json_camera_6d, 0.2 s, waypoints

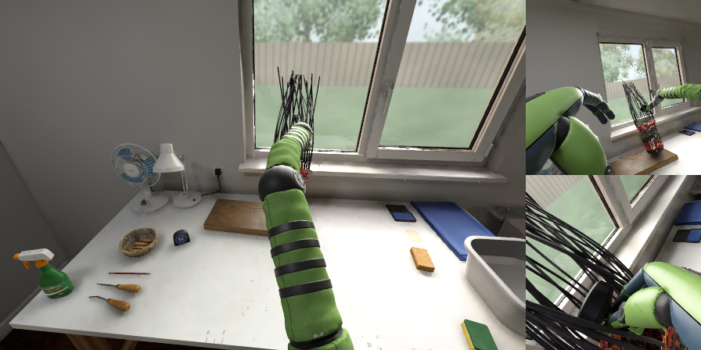R 128 -125 1090, -46 16 87, 89 6 46, 0, tips 17 41 147, 16 54 143, 6 37 66. L -560 78 435, 64 42 64, -24 90 -36, 118, tips 15 27 141, 23 -110 144, 6 -110 144. Head -40 29. Camera 840, 0 -87 -49
{"right": {"position": [0.128, -0.125, 1.090], "rotation": [-0.021, -0.986, 0.164, 0.886, 0.058, 0.460], "gripper": 0.000, "thumb": [0.017, 0.041, 0.147], "index": [0.016, 0.054, 0.143], "middle": [0.006, 0.037, 0.066]}, "left": {"position": [-0.560, 0.078, 0.435], "rotation": [0.729, -0.080, -0.680, -0.237, 0.902, -0.361], "gripper": 0.118, "thumb": [0.015, 0.027, 0.141], "index": [0.023, -0.110, 0.144], "middle": [0.006, -0.110, 0.144]}, "head": [-0.700, 0.506]}

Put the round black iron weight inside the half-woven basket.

{"right": {"position": [0.128, -0.129, 1.088], "rotation": [-0.023, -0.987, 0.156, 0.887, 0.052, 0.459], "gripper": 0.000, "thumb": [0.014, 0.064, 0.141], "index": [0.019, 0.023, 0.126], "middle": [0.007, 0.037, 0.066]}, "left": {"position": [-0.560, 0.078, 0.435], "rotation": [0.729, -0.080, -0.680, -0.237, 0.902, -0.360], "gripper": 0.118, "thumb": [0.015, 0.027, 0.141], "index": [0.023, -0.110, 0.144], "middle": [0.006, -0.110, 0.144]}, "head": [-0.700, 0.506]}
